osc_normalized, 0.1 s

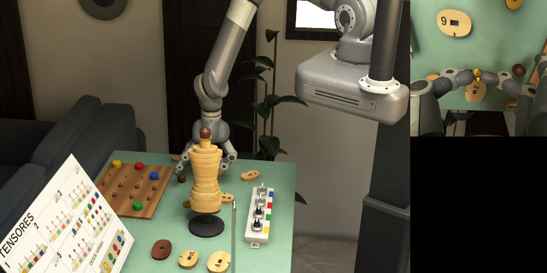R 464 103 70, 1 0 -100, 86 50 1, 9, tips 0 -19 158, 30 101 174, 0 13 160, -30 100 174. Base. Camera -520 1336 981, 56 -69 -45, -78 -63 -1

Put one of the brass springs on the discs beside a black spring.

[-0.139, -0.001, 0.004, 0.002, 0.007, -0.017, 1.00, 0.000, 0.000, 0.000, 0.000, 0.000, 0.000, 0.000, 0.000, 0.000, 0.000, 0.000, 0.000, 0.000, 0.000, 0.000]
